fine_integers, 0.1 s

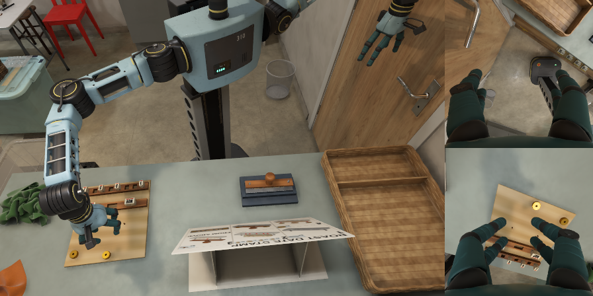R 352 -613 139, 0 2 -100, -11 -99 -2, 38, tips 19 -27 131, 19 27 131, -19 27 131, -19 -27 131. L 402 410 348, 0 0 -100, 0 -100 0, 112, tips 19 66 131, 19 -66 131, -19 -66 131, -19 66 131. Base. Camera 775 -439 863, -53 30 -80, 55 84 -5
35199,-61256,13884,-31151,1786,77,3813,1862,-2722,13092,1857,2711,13102,-1857,2737,13072,-1857,-2731,13081,40193,41033,34790,31407,7,-18,11170,1857,6608,13105,1857,-6614,13101,-1857,-6615,13101,-1857,6610,13103,0,0,0

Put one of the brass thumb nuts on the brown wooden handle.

34312,-66258,9001,-31352,-1626,78,3828,1862,-2728,13088,1857,2728,13100,-1857,2752,13071,-1857,-2746,13081,40206,41028,34785,31409,7,-16,11170,1857,6608,13105,1857,-6614,13101,-1857,-6615,13101,-1857,6610,13103,-4,-5,0
